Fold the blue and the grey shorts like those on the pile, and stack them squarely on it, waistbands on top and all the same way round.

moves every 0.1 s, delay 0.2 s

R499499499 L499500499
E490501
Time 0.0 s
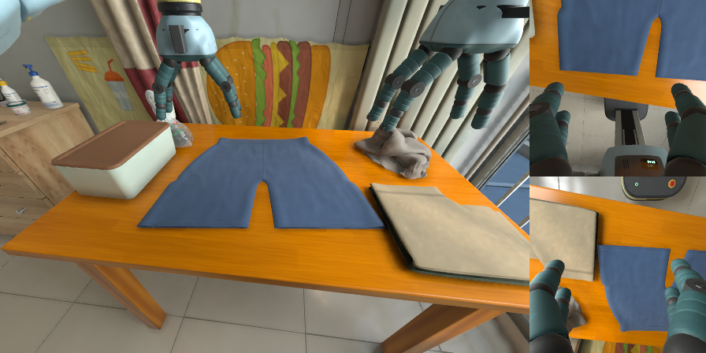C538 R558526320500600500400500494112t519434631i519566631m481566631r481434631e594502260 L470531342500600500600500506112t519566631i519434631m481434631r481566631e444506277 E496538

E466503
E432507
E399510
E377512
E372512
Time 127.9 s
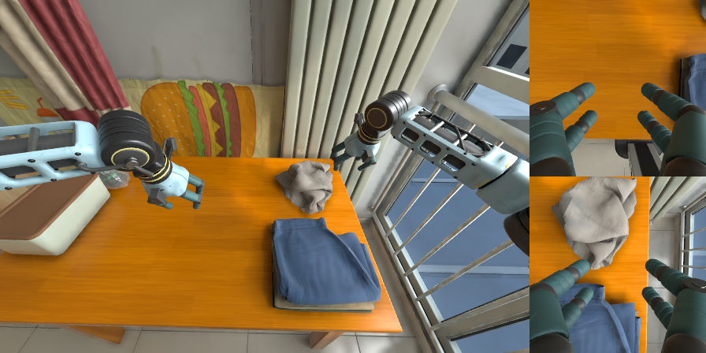C542 R566596374500592538600500500060t519462631i519538631m481537631r481462631e604558287 L451591332501594534600500499050t519533631i519467631m481467632r481532632e387533271 E500542

B545506509
L497502502500500500500 B550507509
B551508509
B549507509
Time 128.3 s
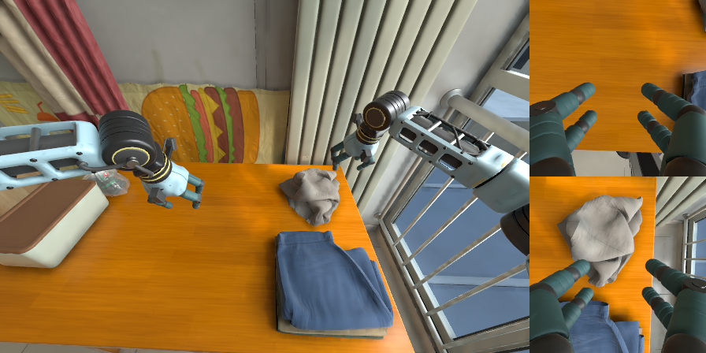C542 R565596374500593538600500500060t519462631i519538631m481537631r481462631e603558284 L450591333501594534600500499050t519533631i519467631m481467632r481532632e387533268 E500542

B543506508
B535505507
L500498497 B524504505
B513502502
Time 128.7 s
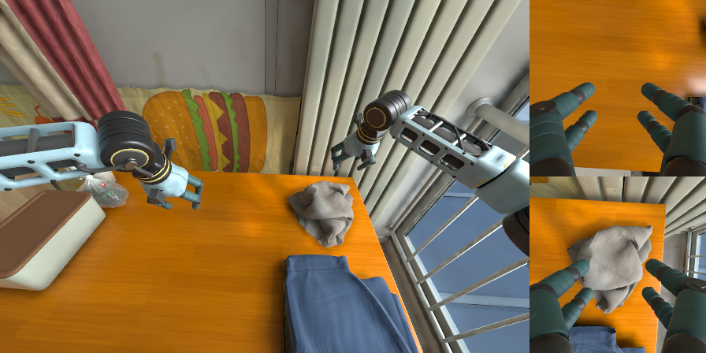C542 R565596373500593538600500500060t519462631i519538631m481537631r481462631e603558284 L450591332500594534600500499050t519533631i519467631m481467632r481532632e387533268 E500542

hold
hold
hold
hold
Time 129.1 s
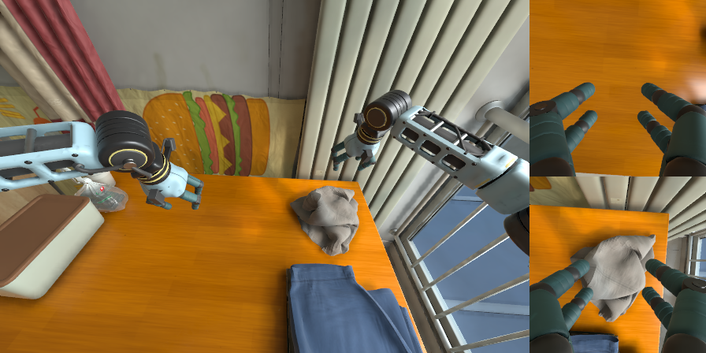C542 R565596373500593538600500500060t519462631i519538631m481537631r481462631e603557286 L450591331500594534600500499050t519533631i519467631m481467632r481532632e386533269 E500542

hold
hold
hold
hold
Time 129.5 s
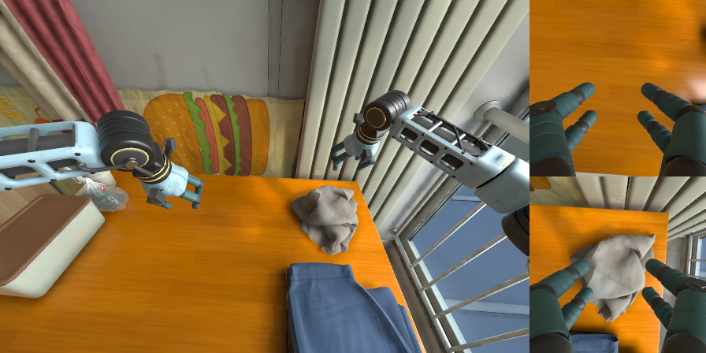C542 R565596374500593538600500500060t519462631i519538631m481537631r481462631e603558287 L450591332500594534600500499050t519533631i519467631m481467632r481532632e387533270 E500542

E495501
E476506
E446513
E419520
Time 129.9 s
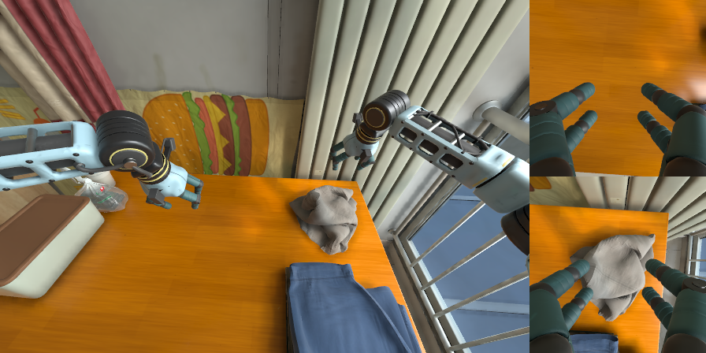C542 R564596374500593538600500501060t519462631i519538631m481537631r481462631e602558288 L449591332500594534600500500050t519533631i519467631m481467632r481532632e386533269 E500542

E409522
E422519
hold
hold
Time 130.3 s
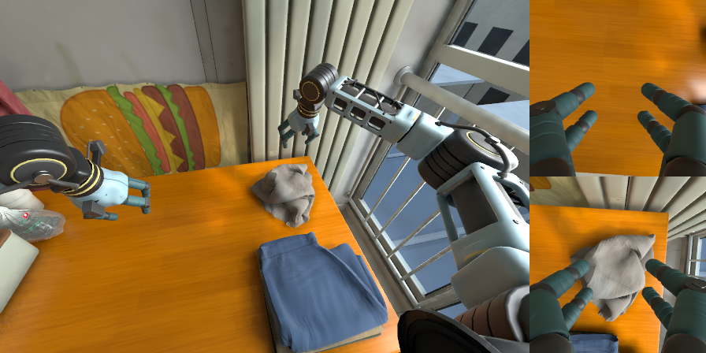C547 R518595388489593536595500530060t519462631i519538631m481537631r481462631e580556317 L421589312490594532595500530050t519533631i519467631m481467632r481532632e380531234 E482546

hold
hold
hold
hold
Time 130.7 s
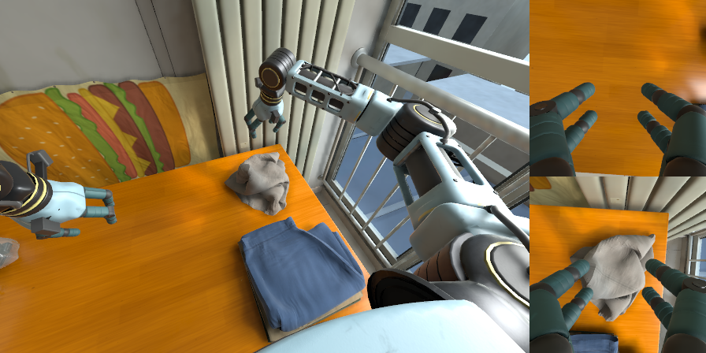C548 R499594389484593534591500542060t519462631i519538631m481537631r481462631e569556326 L412589303486594531591500542050t519533631i519467631m481467632r481532632e380531220 E475548

hold
R506501512502506500500t500502500i500497500m500497500r500502500
R512502526504511501500t500506500i500491499m500491499r500509499
R517503537506516501500t500504499i500495499m500495499r500505499
R520503541507518501500t500510499i500485498m500485498r500515498
R521503543508519501500t500501500i500501500m500502500r500499500
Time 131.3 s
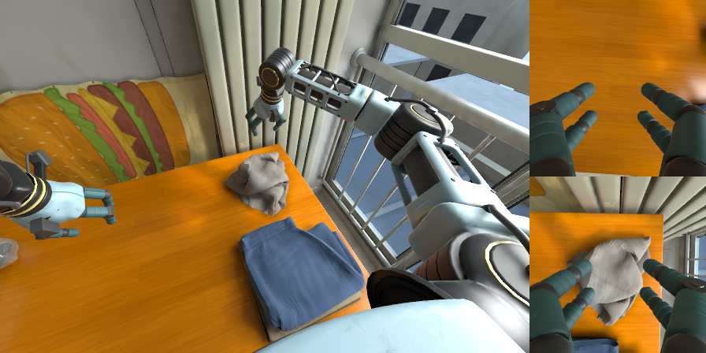C548 R500594394486592537593499536052t519465631i519533631m481533631r481466631e568556327 L412589303486594531591500542050t519533631i519467631m481467632r481532632e380531220 E475548

R521503543508519501500t500500501i500501500m500501500r500500501
R520503543508519502500i500505501m500505501r500496501
R520503543508519501500t500501500i500501500m500501500r500499500
R520503543508519501500i500500501
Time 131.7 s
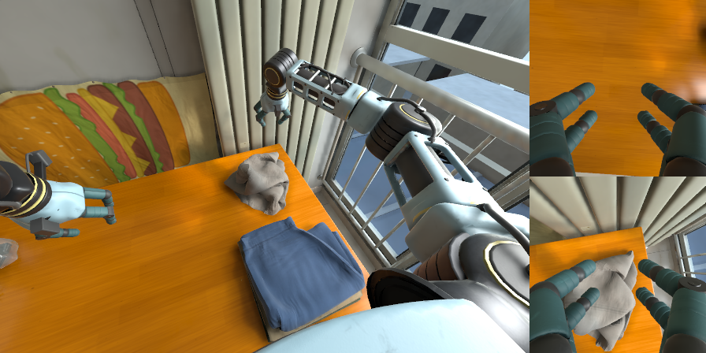C548 R507596407493589545599499517046t519468631i519530630m481530631r481469631e564556327 L412589302486594531591500542050t519533631i519467631m481467632r481532632e380531220 E475548

R520502541508518501500
R515501530506514501500
R509500517
hold
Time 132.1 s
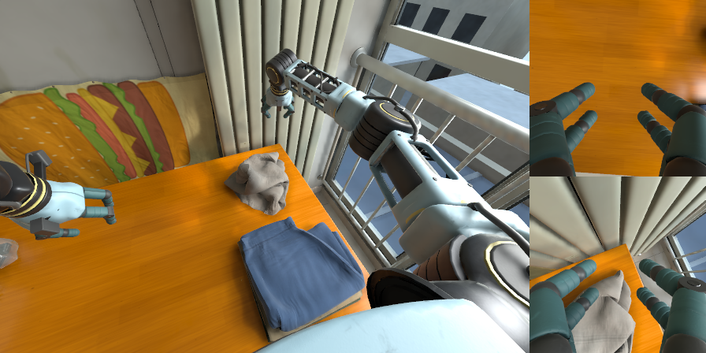C548 R513597421502585552600500497045t519469631i519531631m481530631r481469631e556556328 L412589302486594531591500542050t519533631i519467631m481467632r481532632e380531220 E475548

hold
hold
hold
L500500499
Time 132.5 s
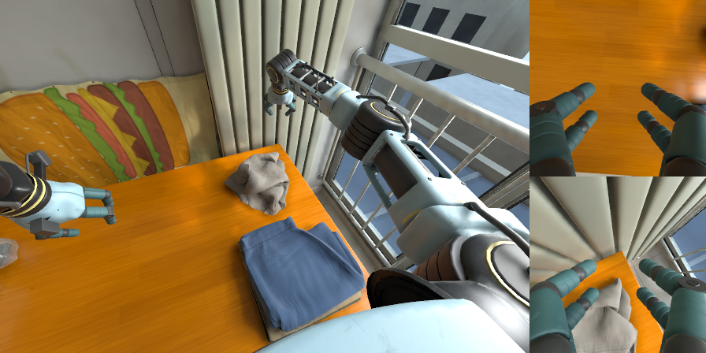C548 R514597424504584554600500492045t519469631i519531631m481530631r481469631e552556328 L412589302486594531591500542050t519533631i519467631m481467632r481532632e380531220 E475548

R500503498e498502500 L500504499e500504502
R501510498e498508500 L500510499e500511502
R501519498e498517500 L501519499e500518502
R501527499e498525500 L501528499e500525502
R500532499e497530500 L501532499e500529502
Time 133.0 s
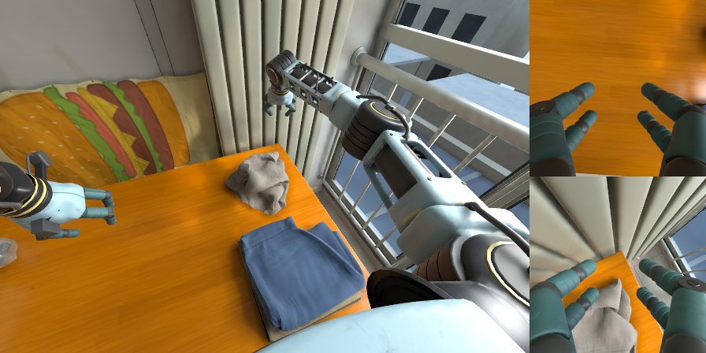C548 R514597424504584554600500492045t519469631i519531631m481530631r481469631e552555328 L411589302486594531591500542050t519533631i519467631m481467632r481532632e380531220 E475548

R500533499e497531500 L500533499e500531502
R500531498e497531500 L500531499e500530502
R501528498e498529500 L500529499e500529502
R501527498e498528500 L501527499e500528502
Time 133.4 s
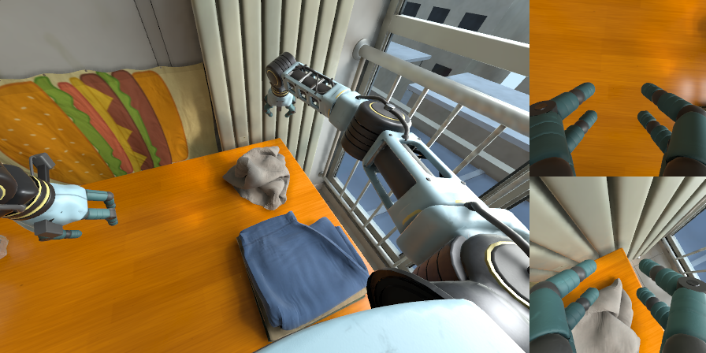C548 R514599424504584554600500492045t519469631i519531631m481530631r481469631e552555328 L412591302486594531591500542050t519533631i519467631m481467632r481532632e380530220 E475548

R501526498e497527500 L501526499e500527501
R501526498e497527500 L501526499e500527501
R501525498e497527500 L500526499e500527501
R500525498e497527500 L500525499e500526501
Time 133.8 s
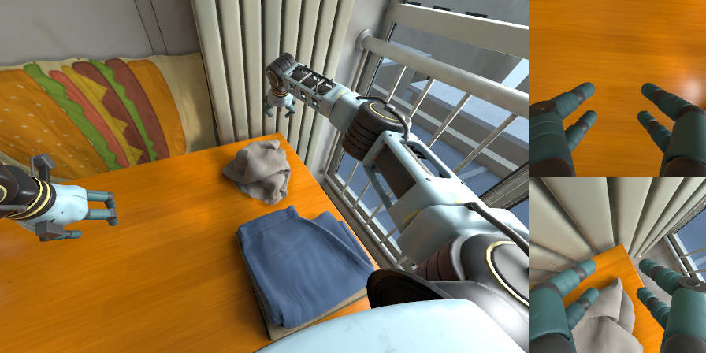C548 R514599424504584554600500492045t519469631i519531631m481530631r481469631e552555328 L412591303486594531591500542050t519533631i519467631m481467632r481532632e380531220 E475548

R500523499e497525500 L500523499e501525501
R500518499e497522500 L500518499e501523500
hold
hold
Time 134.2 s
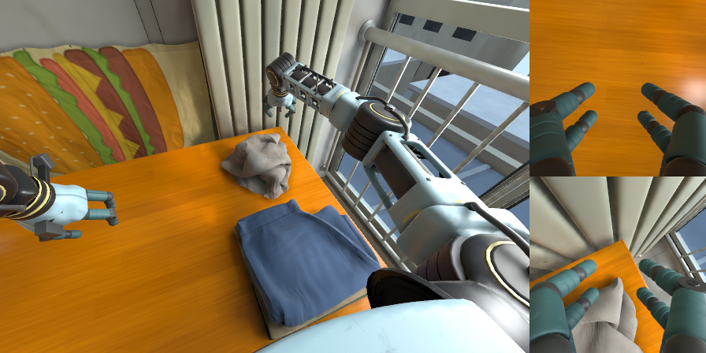C548 R514598424504584554600500492045t519469631i519531631m481530631r481469631e552555328 L411590303486594531591500542050t519533631i519467631m481467632r481532632e380530220 E475548

R501500498
hold
L501500499
hold
hold
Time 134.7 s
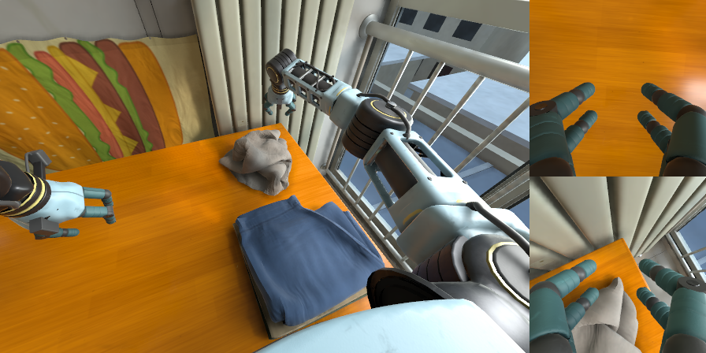C548 R514597424504584554600500492045t519469631i519531631m481530631r481469631e552555328 L411589303486594531591500542050t519533631i519467631m481467632r481532632e380531220 E475548

R500507499502502501500t500499500i500501499m500502500r500499500
R499515500503504501500t500497500i500502499m500503500r500498500
R499522500504505502500
R499524500505506502500t500497500i500503500m500503500r500497500
R499525500505507503500t500498500
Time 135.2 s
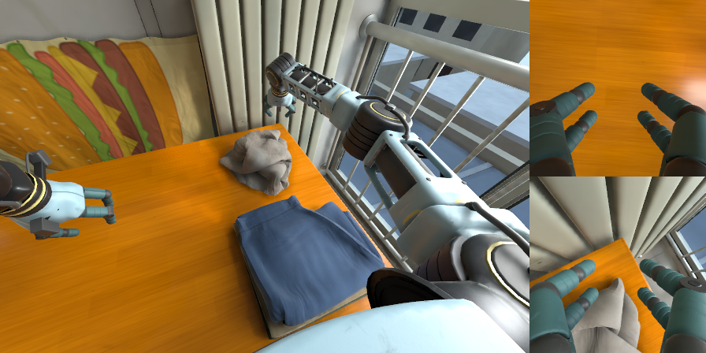C548 R514599424505583555599501490048t519468631i519532631m481532631r481468631e552556328 L412589302486594531591500542050t519533631i519467631m481467632r481532632e380531220 E475548

R499525499505507503500t500498500i500503500m500503500r500497500
R500525499505506503500
R500525499504505502500
R500525498
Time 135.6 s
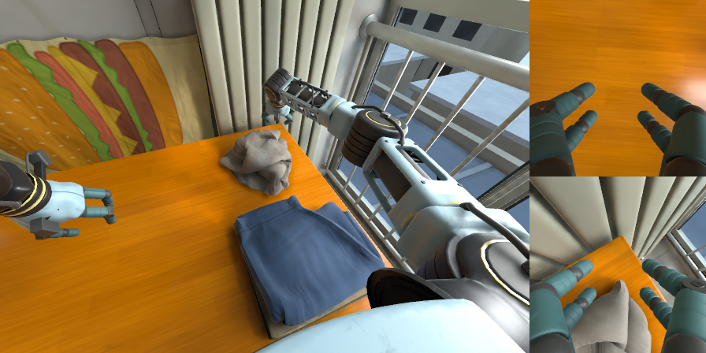C548 R514607424507580559598504483053t519465631i519534631m481535631r481466631e553560328 L412589302486594531591500542050t519533631i519467631m481467632r481532632e380531220 E475548

R500524498
R500525497
R500523496
R500517497
